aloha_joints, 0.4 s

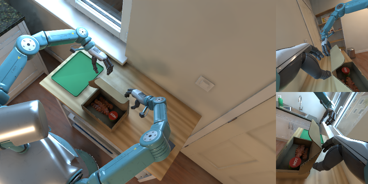R joints 107 22 -147 70 -163 -45 -84, 515 -108 199, -23 27 -94, 40 90 16, 54, tips 15 12 125, 21 82 126, 4 81 125. L joints 95 25 -123 50 5 68 104, 532 101 265, -33 -49 -81, -34 86 -38, 55, tips 15 -12 124, 21 -82 125, 4 -82 125. Torso joints 453. Base. Camera 88 -298 1318, 41 15 -90, 60 -79 13
[1.658, 0.445, -2.147, 0.870, 0.086, 1.184, 1.822, 0.57, 0.015, -0.012, 0.124, 0.021, -0.082, 0.125, 0.004, -0.082, 0.125, 1.867, 0.385, -2.567, 1.215, -2.848, -0.778, -1.464, 0.57, 0.015, 0.012, 0.125, 0.021, 0.082, 0.126, 0.004, 0.081, 0.125, 0.453, 0.000, 0.000, 0.000]

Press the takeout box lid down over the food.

[1.727, 0.499, -2.233, 1.141, -0.123, 0.854, 1.917, 0.57, 0.015, -0.012, 0.124, 0.021, -0.083, 0.125, 0.004, -0.082, 0.125, 1.862, 0.385, -2.566, 1.212, -2.848, -0.778, -1.466, 0.57, 0.015, 0.012, 0.125, 0.021, 0.082, 0.126, 0.004, 0.081, 0.125, 0.454, 0.000, 0.000, 0.000]
